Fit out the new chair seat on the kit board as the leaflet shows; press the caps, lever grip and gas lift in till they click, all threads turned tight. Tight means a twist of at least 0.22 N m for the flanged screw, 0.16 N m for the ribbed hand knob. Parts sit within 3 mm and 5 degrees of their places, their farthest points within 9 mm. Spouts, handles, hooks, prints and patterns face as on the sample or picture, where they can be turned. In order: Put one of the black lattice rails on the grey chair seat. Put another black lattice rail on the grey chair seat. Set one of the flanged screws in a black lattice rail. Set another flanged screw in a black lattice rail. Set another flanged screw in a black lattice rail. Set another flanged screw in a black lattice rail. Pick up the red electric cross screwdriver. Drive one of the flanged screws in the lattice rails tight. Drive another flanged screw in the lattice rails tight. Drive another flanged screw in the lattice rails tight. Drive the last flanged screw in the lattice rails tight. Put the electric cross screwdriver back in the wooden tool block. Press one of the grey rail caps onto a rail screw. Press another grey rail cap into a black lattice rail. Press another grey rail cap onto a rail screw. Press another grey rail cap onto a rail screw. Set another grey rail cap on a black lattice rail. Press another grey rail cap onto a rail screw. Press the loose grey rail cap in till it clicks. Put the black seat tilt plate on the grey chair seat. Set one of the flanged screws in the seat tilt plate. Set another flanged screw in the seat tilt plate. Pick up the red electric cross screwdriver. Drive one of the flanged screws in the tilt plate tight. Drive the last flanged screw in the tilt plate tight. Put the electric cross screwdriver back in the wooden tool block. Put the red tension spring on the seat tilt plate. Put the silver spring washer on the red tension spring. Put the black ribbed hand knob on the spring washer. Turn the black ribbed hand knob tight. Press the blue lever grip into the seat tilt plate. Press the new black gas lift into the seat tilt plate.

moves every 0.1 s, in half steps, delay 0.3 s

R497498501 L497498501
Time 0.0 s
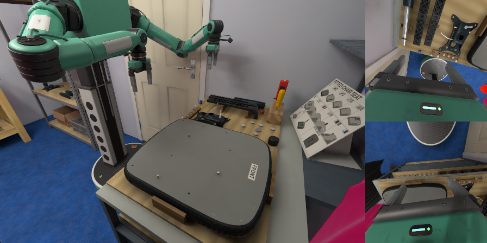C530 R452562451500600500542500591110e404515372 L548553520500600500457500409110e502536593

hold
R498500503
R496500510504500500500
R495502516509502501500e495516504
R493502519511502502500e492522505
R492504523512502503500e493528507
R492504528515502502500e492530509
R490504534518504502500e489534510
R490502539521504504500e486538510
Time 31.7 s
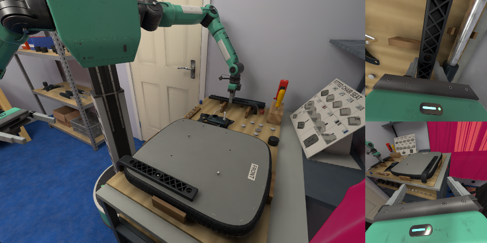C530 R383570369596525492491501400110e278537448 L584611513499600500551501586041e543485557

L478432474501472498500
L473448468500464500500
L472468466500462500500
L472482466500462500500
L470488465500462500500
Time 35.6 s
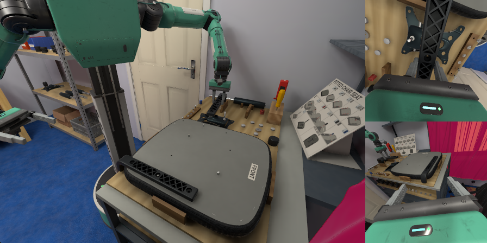C530 R383570369596525492491501400110e278537448 L550595471499600500408500538041e546491551

L471498467500460500500
L472496466500462500500
L470498465500462500500
L469498466501460498500
L470498469500460500500e510522473
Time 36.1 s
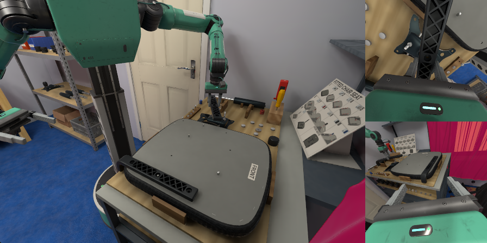C530 R383570369596525492491501400110e278537448 L543595461499600500400499503041e549497545

L471496467500462500500e510520469
L472496466500462500500
L470498465500462500500
L469498466500460500500
L469498466500460500500
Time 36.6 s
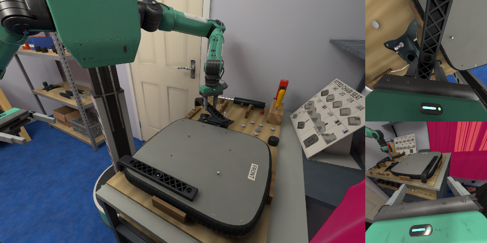C530 R383570369596525492491501400110e278537448 L536594452500600500405500468041e551504538

L471498467498460499500
L471498467498462499500
L471498467500462500500
L471502467500462500500
L473514468500464500500
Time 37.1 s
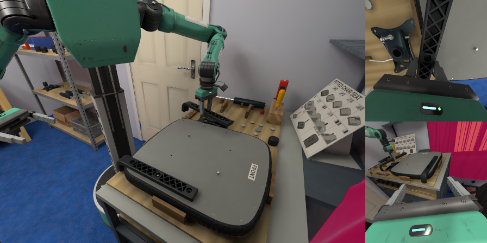C530 R383570369596525492491501400110e278537448 L529595443500600500423500436041e553512530

L476524475500470500500
L485528486500482500500e498522477
L493524496e500510488
L499514502
hold
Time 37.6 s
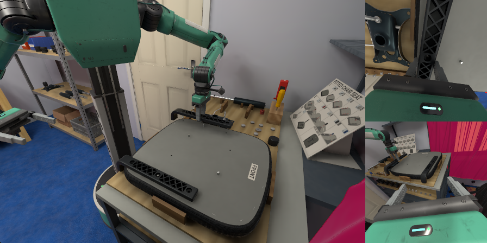C530 R383570369596525492491501400110e278537448 L522599435500600500447500415041e553521521

hold
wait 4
L500502500500498500500
L501510498500496500500
L500516500
L499520502
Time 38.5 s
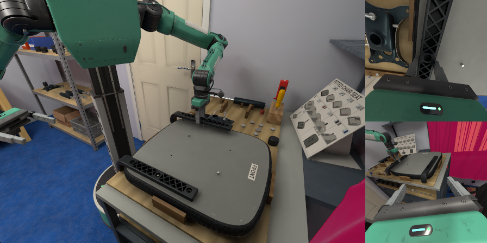C530 R383570369596525492491501400110e278537448 L522602435500600500448500415041e553522519

L497520501
L497518501
L499512502
hold
hold
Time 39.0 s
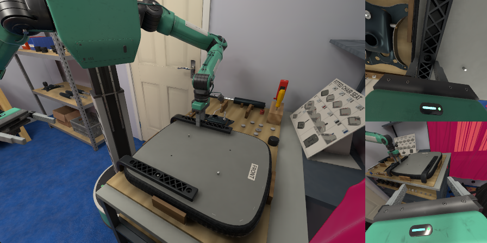C530 R383570369596525492491501400110e278537448 L522606434501600500449500414041e552524519

L499502502498500499512
hold
L499500502
hold
L499488502
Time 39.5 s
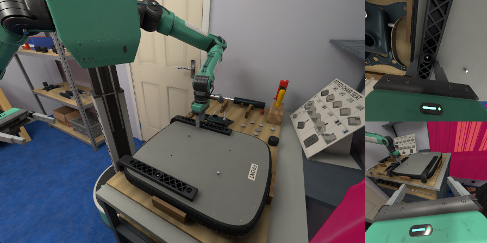C530 R383570369596525492491501400110e278537448 L522608434500600500449500414052e552525518

L499474502
L497460508
L493452519
L488460542
L480480565
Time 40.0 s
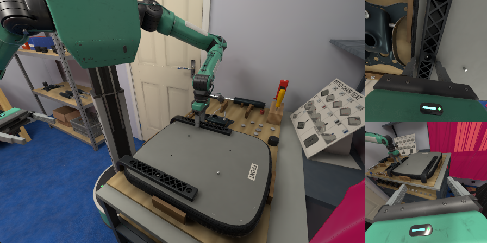C530 R383570369596525492491501400110e278537448 L522606435500600499449500414053e552524519

L475498584
L472508593
L471512595
L470514597
L471514595
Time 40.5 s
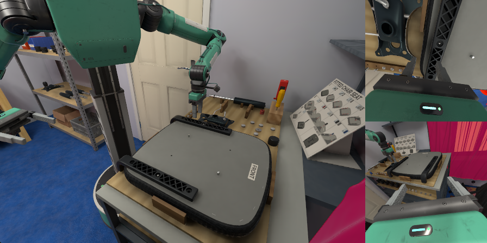C530 R383570369596525492491501400110e278537448 L519599447500600499449500414053e551516530

L471514591
L476518575
L483528553
L490534531
L496532514
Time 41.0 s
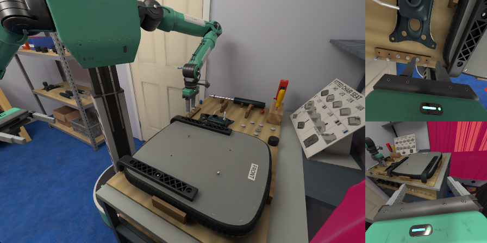C530 R383570369596525492491501400110e278537448 L511603472500600499449499414053e547505546

L499522502
L498510499
hold
hold
hold
